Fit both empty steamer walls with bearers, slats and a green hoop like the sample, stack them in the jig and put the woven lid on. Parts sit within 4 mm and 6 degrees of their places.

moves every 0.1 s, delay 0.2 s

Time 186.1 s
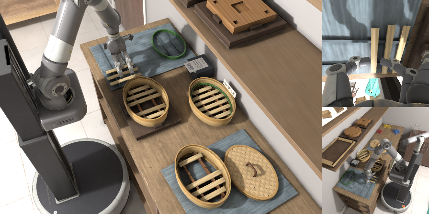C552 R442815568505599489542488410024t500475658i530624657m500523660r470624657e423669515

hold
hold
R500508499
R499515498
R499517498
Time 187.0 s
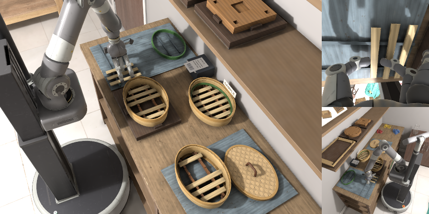C552 R442822567505599489542488410024t500475658i530624657m500523660r470624657e425672519

R500502500
hold
hold
Rt500504500m500495500
Rt500505500
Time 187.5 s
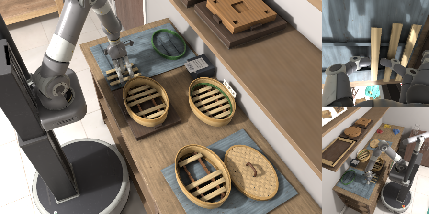C552 R442824567505599489542488410024t500475658i530624657m500523660r470624657e426673521

Rm500495500
Rt500504500m500495500
Rt500499500m500499500
Rt500500499i500497503m500496498r500497502
Ri500495505r500493506
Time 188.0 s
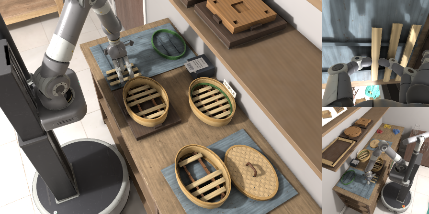C552 R442824567505599489542488410015t500479658i530624657m500518661r470624657e426673521

Rt500502499i500493506m500496498r500492506
Ri500492506r500492506
Ri500495504r500492506
Ri500494504r500494504
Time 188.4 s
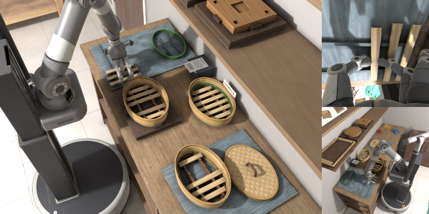C552 R442824567505599489542488410014t500479658i530618663m500516660r470617663e426673521

Rt500502499r500495504
hold
Ri500496502r500498501
hold
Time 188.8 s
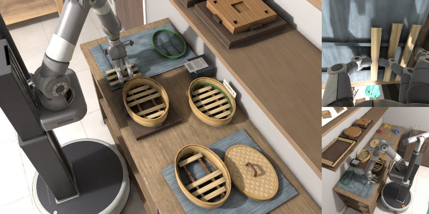C552 R442824567505599489542488410014t500479658i530611668m500516660r470610668e426673521

R500499500
R500497500
R500494500
R500483499
R501471497
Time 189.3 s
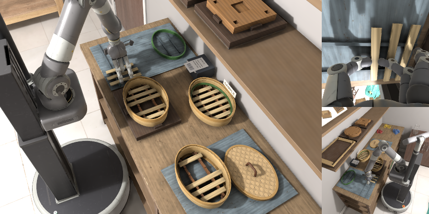C552 R442823567505599489542488410014t500479658i530607669m500516660r470608669e426673520

R506460489
R513456478500500500500
R523465463
R530478450e489485462
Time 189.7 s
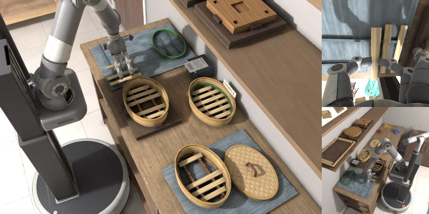C552 R442814566505599489542488410014t500479658i530607669m500516660r470608669e421667512

R535487444500500501500
R536491442501500501500
R534493443
R534494443500500500500
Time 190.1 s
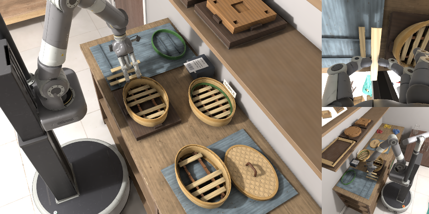C552 R455800546505599490543489410014t500479658i530607669m500516660r470608669e415659496

R535495443500499500500
R535496443
R535497443500500500500
R534498443
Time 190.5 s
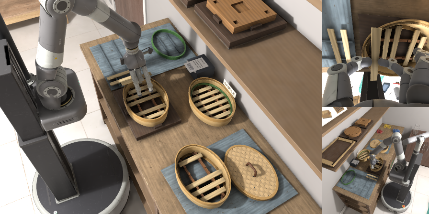C552 R471797521504600493544492410014t500479658i530607669m500516660r470608669e412657486

R534498443500500500500
R534499443
R535500443500500500500e521507480
R535501443
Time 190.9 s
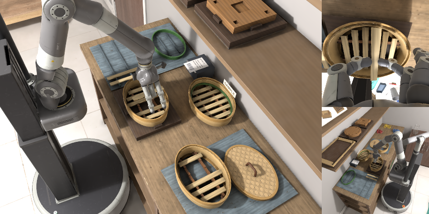C552 R484796499504600494544493410014t500479658i530607669m500516660r470608669e416658479

R535502443500500500500
R534502444
R535503443500500500500
R535504443501499500500
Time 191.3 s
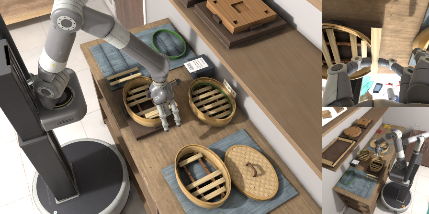C552 R502797470503600495544494411014t500479658i530607669m500516660r470608669e426662470

R534506443
R534507443500500500500e525524471
R534509444e525528469
R533511446500500500500
